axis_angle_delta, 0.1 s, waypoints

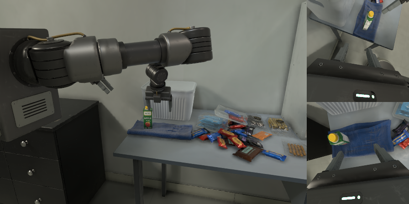R 573 -322 852, 40 11 -91, 25 -97 -1, 92. L 589 -19 912, 20 -63 -75, -95 -31 0, 55. Camera -309 -697 1197, 86 40 -31, 41 -91 -2

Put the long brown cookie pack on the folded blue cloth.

right position: -1.4 -8.4 -0.4; rotation: 0.02 0.28 -0.96 8.1
left position: 0.0 0.0 0.0
